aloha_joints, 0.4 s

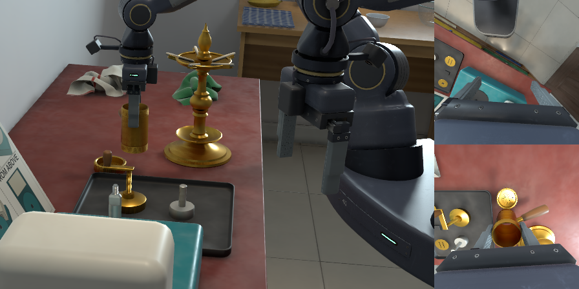R joints 50 34 31 84 -40 62 -167, 457 -469 129, 0 0 -100, -35 -94 0, 57. L joints -21 16 -4 100 -19 72 25, 417 156 282, 0 0 -100, 0 100 0, 110. Torso joints 516. Base. Camera 892 903 656, -39 -84 -37, -92 39 7
[-0.368, 0.277, -0.062, 1.741, -0.333, 1.249, 0.433, 1.00, 0.881, 0.600, 0.541, 1.470, -0.699, 1.089, -2.906, 0.52, 0.516, 0.000, 0.000, 0.000]

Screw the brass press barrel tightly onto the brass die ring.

[-0.368, 0.279, -0.063, 1.742, -0.333, 1.248, 0.433, 1.00, 0.985, 0.626, 0.662, 1.478, -0.783, 1.111, -3.008, 0.42, 0.516, 0.000, 0.000, 0.001]
